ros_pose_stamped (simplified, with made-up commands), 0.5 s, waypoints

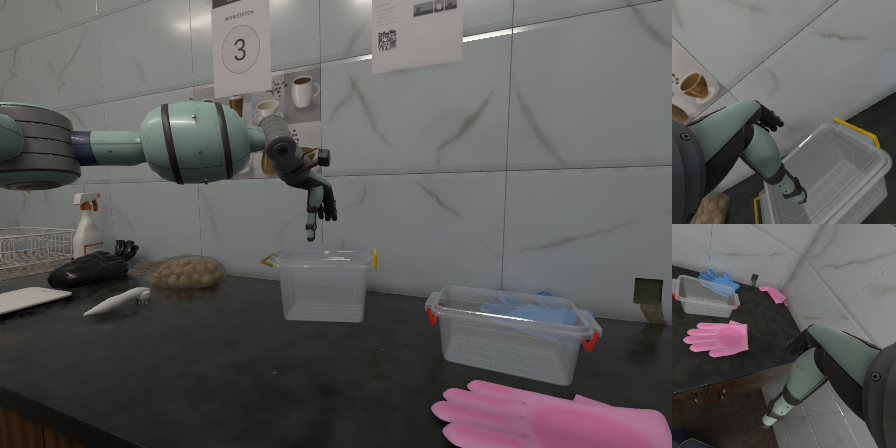R 447 77 1151, 0 0 -100, 100 0 0, 96, tips 15 -12 123, 21 106 124, 4 106 125, -13 107 122. L 527 699 1051, 18 20 -96, -66 -70 -27, 96, tips 15 11 123, 21 -105 124, 4 -106 126, -12 -107 122. Camera 298 60 1117, 38 92 -9, 93 -38 -1
right_pose: {position: {x: 0.4466, y: 0.0774, z: 1.1512}, orientation: {x: 0.707, y: 0.707, z: -0.001, w: 0.001}}
right_gripper: {position: 0.0960}
right_thumb: {thumb_x: 0.0149, thumb_y: -0.0120, thumb_z: 0.1231}
right_index: {index_x: 0.0211, index_y: 0.1056, index_z: 0.1242}
right_middle: {middle_x: 0.0039, middle_y: 0.1063, middle_z: 0.1253}
right_ring: {ring_x: -0.0126, ring_y: 0.1067, ring_z: 0.1216}
left_pose: {position: {x: 0.5268, y: 0.6990, z: 1.0514}, orientation: {x: -0.922, y: 0.363, z: -0.048, w: 0.129}}
left_gripper: {position: 0.0960}
left_thumb: {thumb_x: 0.0148, thumb_y: 0.0114, thumb_z: 0.1230}
left_index: {index_x: 0.0213, index_y: -0.1054, index_z: 0.1242}
left_middle: {middle_x: 0.0041, middle_y: -0.1064, middle_z: 0.1256}
left_ring: {ring_x: -0.0123, ring_y: -0.1072, ring_z: 0.1216}

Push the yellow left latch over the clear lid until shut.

right_pose: {position: {x: 0.4470, y: 0.0767, z: 1.1509}, orientation: {x: 0.707, y: 0.707, z: -0.001, w: 0.001}}
left_pose: {position: {x: 0.4810, y: 0.7182, z: 1.0491}, orientation: {x: -0.769, y: 0.622, z: 0.078, w: 0.123}}
left_thumb: {thumb_x: 0.0149, thumb_y: 0.0120, thumb_z: 0.1227}
left_index: {index_x: 0.0212, index_y: -0.1058, index_z: 0.1247}
left_middle: {middle_x: 0.0042, middle_y: -0.1067, middle_z: 0.1256}
left_ring: {ring_x: -0.0122, ring_y: -0.1072, ring_z: 0.1217}
